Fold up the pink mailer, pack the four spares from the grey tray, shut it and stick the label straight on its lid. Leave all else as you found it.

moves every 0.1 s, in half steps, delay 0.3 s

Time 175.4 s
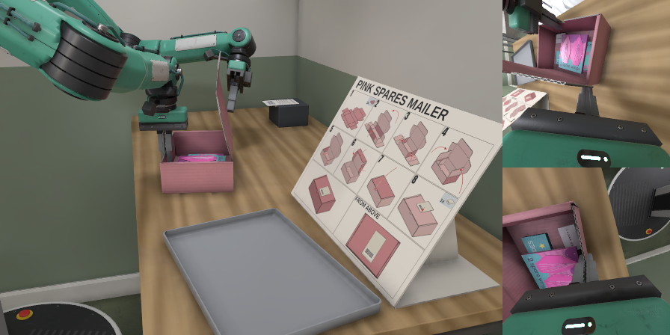C522 R450603510500600500400500496003e439529420 L484585560488580441497559581000e397551609

L485496484503482476500
hold
L499500496499500498500
hold
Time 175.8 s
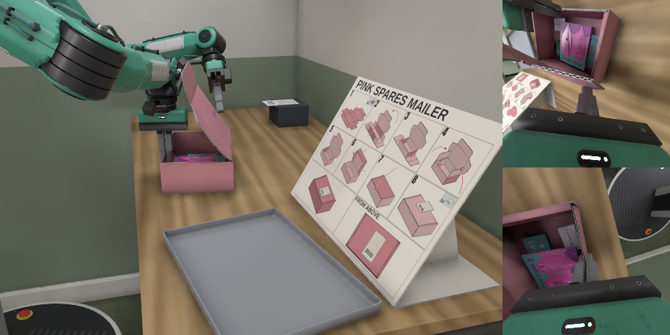C522 R450603510500600500400500496003e439529420 L478584556520581444496557582000e379555613

hold
hold
L515496516495508512500
L529490535494516521510
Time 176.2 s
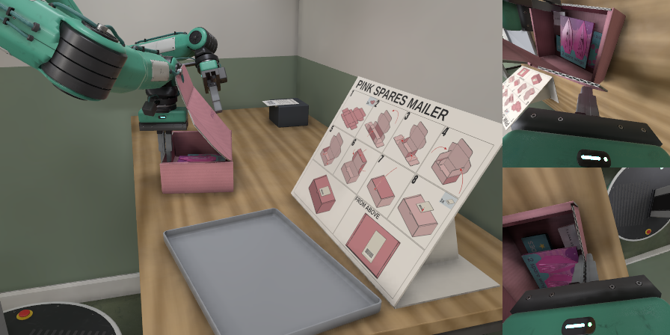C522 R450603510500600500400500496003e439529420 L479584556522580445497557582000e378555613

L532484543494522516506
L525480543495530506510
L515474542498546486500
L505472538499558469508
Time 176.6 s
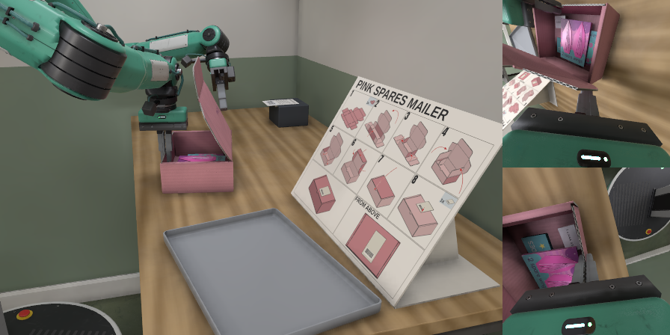C522 R450603510500600500400500496003e439529420 L484583562508579440499560580002e389552613

L500470535499562463500
L495472531501562460505
L490474522505558455500
L487476512509550447504
